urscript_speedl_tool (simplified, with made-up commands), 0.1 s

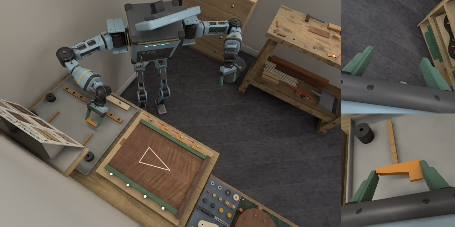R -380 1174 550, -36 69 -63, -87 0 50, 79. L 502 1131 881, 17 91 -39, -91 0 -42, 90. Base. Camera 1267, 8 88 47, 100 -9 0

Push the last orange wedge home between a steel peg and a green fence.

right: speedl(in_tool([-0.126, -0.212, -0.125, 0.00, 0.00, 0.00]), a=5)
right: rq_move(94)
left: speedl(in_tool([0.000, 0.000, 0.000, 0.00, 0.00, 0.00]), a=5)
left: rq_move(46)
set_base([0.000, 0.000, 0.00])
